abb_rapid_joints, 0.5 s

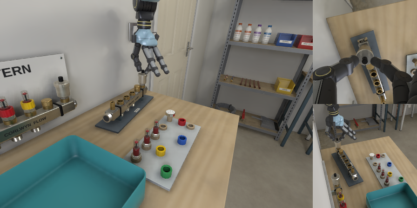R joints -1 59 -31 64 29 64 156, 891 -221 164, 0 -1 -100, -100 10 0, 24, tips 0 -25 176, 30 122 160, 0 23 178, -30 121 160. Torso joints 622. Camera 383 385 378, 50 -74 -45, -80 -59 7
MoveAbsJ [-0.5,59.1,-31.0,63.7,28.7,64.0,155.6], vmax, fine, tool0;
g_MoveTo 24.4;
Set_thumb [0.0,-25.0,176.0];
Set_index [30.3,121.5,159.9];
Set_middle [0.0,22.7,178.1];
Set_ring [-30.3,121.3,160.1];
Set_torso [622.5];

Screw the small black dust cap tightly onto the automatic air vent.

MoveAbsJ [4.8,57.0,-20.1,63.4,18.6,62.6,107.3], vmax, fine, tool0;
g_MoveTo 24.6;
Set_thumb [0.0,-24.7,176.0];
Set_index [30.3,125.3,156.2];
Set_middle [0.0,22.7,177.5];
Set_ring [-30.3,125.1,156.4];
